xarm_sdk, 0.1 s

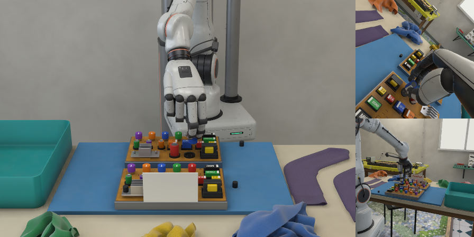R 544 -134 115, 0 0 -100, 100 -1 0, 14, tips 22 49 176, 34 85 178, 9 84 178, -14 60 79, -31 59 73. Base. Camera 1850 -422 684, -91 17 -37, 19 98 -1
arm.set_servo_cartesian([543.7, -134.1, 114.8, -179.8, 0.0, 89.7])
arm.set_gripper_position(89)
arm.move_thumb(22.2, 48.9, 175.9)
arm.move_index(33.8, 84.8, 177.7)
arm.move_middle(9.4, 84.3, 177.9)
arm.move_ring(-14.1, 60.1, 79.4)
arm.move_little(-31.3, 59.0, 72.6)
base.move(0.0, 0.0, 0.0)

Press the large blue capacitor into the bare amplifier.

arm.set_servo_cartesian([541.5, -142.9, 96.2, -180.2, 0.2, 96.2])
arm.set_gripper_position(3)
arm.move_thumb(23.9, 75.4, 166.1)
arm.move_index(31.3, 71.9, 173.4)
arm.move_middle(8.5, 70.1, 171.7)
arm.move_ring(-14.3, 60.5, 79.0)
arm.move_little(-30.3, 59.0, 73.2)
base.move(-0.1, 0.2, 0.0)
